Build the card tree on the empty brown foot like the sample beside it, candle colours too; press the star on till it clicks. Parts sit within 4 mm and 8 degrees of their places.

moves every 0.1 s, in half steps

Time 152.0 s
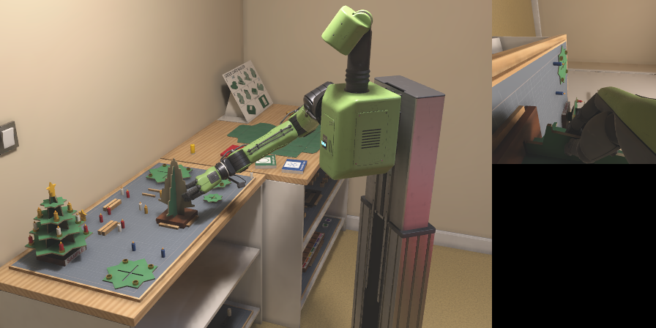C523 R448714678418554519470486406000t515542624i524553625m507555625r490543556e554662723

hold
R500500500500502500500
hold
R499498498500502500500
hold
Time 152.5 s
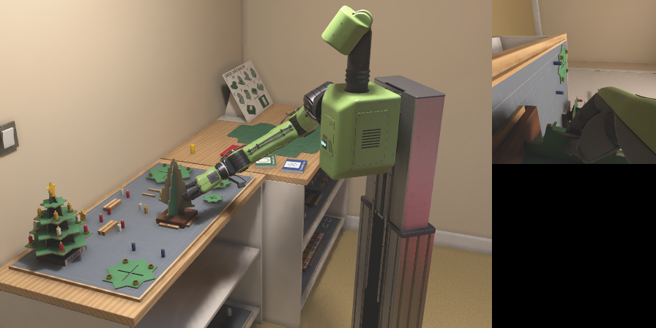C523 R448714678419555519468486406000t515542624i524553625m507555625r490543556e554662723

hold
hold
R500504500
R500510500e501510498
R500512500e500514500
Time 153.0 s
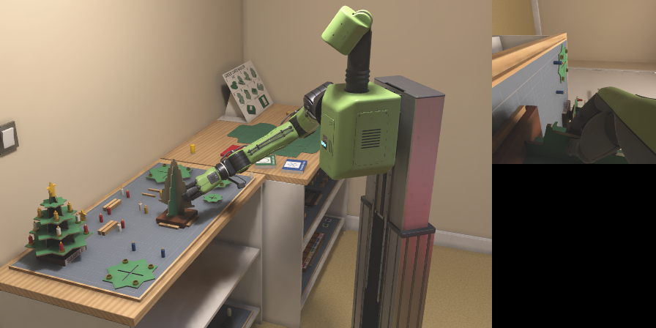C523 R448714678418554520468486406000t515542624i524553625m507555625r490543556e554663723

R499508498
hold
hold
hold
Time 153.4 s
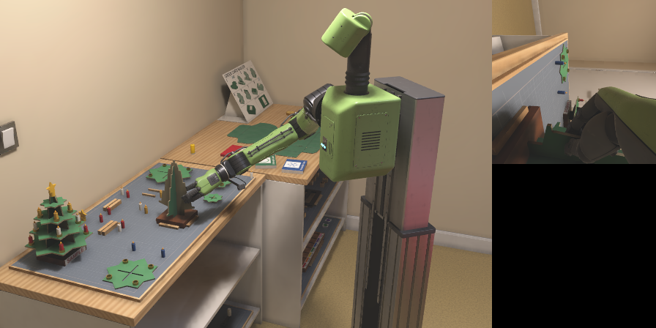C523 R448715678418554520468486406000t515542624i524553625m507555625r490543556e554664723

R500504500
R500512500e500512500
R500516500e500518500
R500512500e500514500
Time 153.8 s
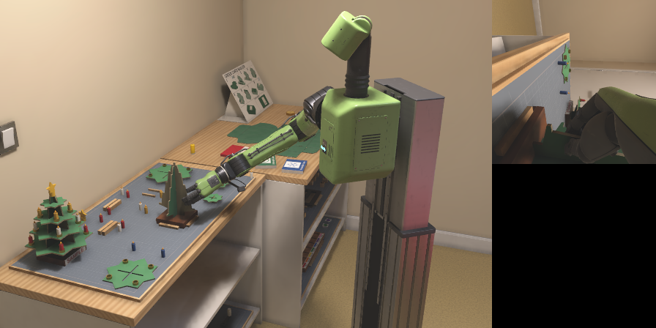C523 R448718678419555520468486406000t515542624i524553625m507555625r490543556e554666723

hold
hold
Rt508540476i494475485m498480487
Rt503520492i497488495m499490495
Rt500499500i500501500m500501500
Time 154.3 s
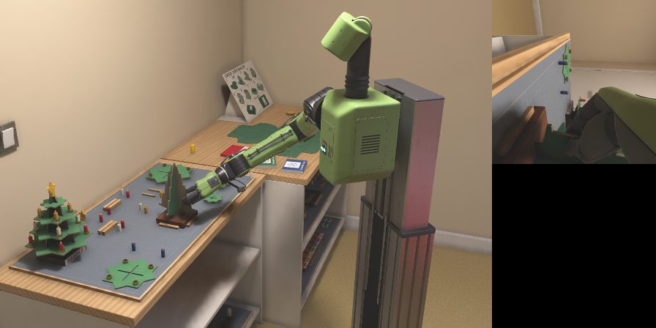C523 R448718678419555520468486406000t515541625i523553625m506555625r490543556e554667723

Rt500498500i500502500m500502500
Rt500498500i500503500m500503500
Rt500497500i500503500m500503500
Rt500490499i500509500m500509500r500499503
